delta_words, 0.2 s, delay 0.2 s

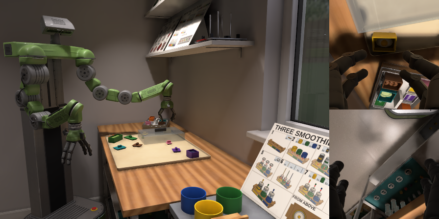R -453 443 1243, 0 100 0, 46 0 89, 126, tips 18 -74 147, 18 74 147, -18 74 147, -18 -74 147. L 12 372 1854, -2 98 18, -99 0 -11, 56, tips 19 36 146, 18 -36 146, -18 -36 146, -18 36 146. Base. Camera 480, 0 16 99, 100 1 0

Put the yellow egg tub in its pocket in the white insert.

R right 0 tipaway 0 L down 9 away 1 tipaway 0 open 4t500503500i500497500m500497500r500503500 B500500500
